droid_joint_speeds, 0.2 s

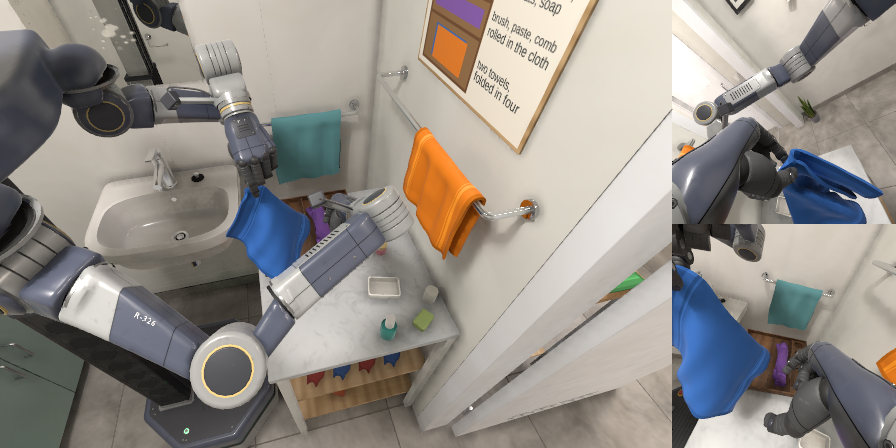R joints 27 71 -60 61 103 -93 -38, 511 -76 318, -38 13 -92, 21 98 5, 39, tips 15 9 125, 15 84 126, 6 44 74, -10 40 66, -21 39 59. L joints 23 74 -52 110 83 -86 3, 377 -32 432, 4 -13 -99, -22 97 -14, 0, tips 18 -37 124, 16 -55 125, 7 -45 63, -10 -43 56, -22 -42 51. Torso joints 699. Base. Camera 429 -530 850, 15 66 -74, 97 -23 -1

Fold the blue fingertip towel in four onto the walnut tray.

[-0.30, 0.11, -0.06, -0.35, -0.04, -0.23, -0.50, 0.59, 0.000, 0.000, 0.000, 0.000, 0.000, 0.000, 0.000, 0.000, 0.000, 0.000, 0.000, 0.000, 0.000, 0.000, 0.000, -0.13, -0.24, -0.13, -0.04, 0.10, 0.10, -0.47, 1.00, 0.000, 0.000, 0.000, 0.000, 0.000, 0.000, 0.000, 0.000, 0.000, 0.000, 0.000, 0.000, 0.000, 0.000, 0.000, 0.000, 0.000, 0.000, 0.00]
